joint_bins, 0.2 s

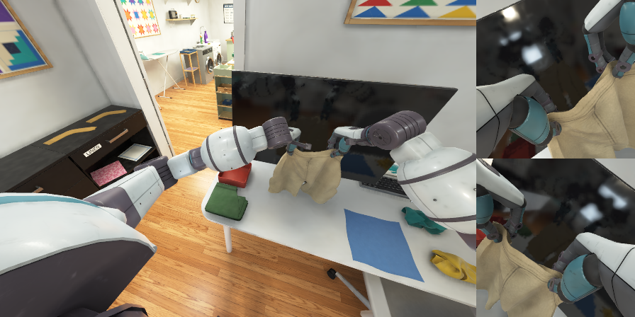R joints 59 39 -47 107 45 -73 24, 728 -114 643, 14 2 -99, 89 44 13, 0, tips 27 55 151, 30 74 156, 6 63 151. L joints 54 35 -52 114 22 -78 60, 706 52 609, 24 -15 -96, -97 2 -24, 0, tips 21 -53 151, 28 -71 155, 5 -67 153. Torso joints 569. Base. Head 25 43. Camera 101 36 1080, 66 31 -68, 43 -90 0

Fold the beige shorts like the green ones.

132 127 126 118 132 135 118 0 128 128 128 128 127 128 128 128 128 142 124 123 114 145 126 102 0 128 128 128 128 128 128 128 128 128 128 128 128 128 128 128
